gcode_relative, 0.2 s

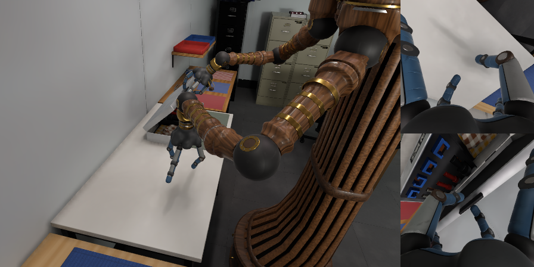R 717 -349 1072, 67 0 -74, 74 0 67, 30, tips 0 -24 179, 146 0 158, 0 26 180, -146 0 158. L 582 224 975, 0 0 -100, -98 19 0, 59, tips 0 40 179, 144 0 160, 0 -39 179, -146 0 158. Base. Camera 385 1026 1640, 15 -84 -53, -98 -21 6

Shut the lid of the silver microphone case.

T1 G91 G1 X1.6 Y0.4 Z-2.0 A0.0 B0.0 C0.0 S40.5
T2 G91 G1 X0.0 Y0.0 Z0.0 A0.0 B0.0 C0.0 S59.3
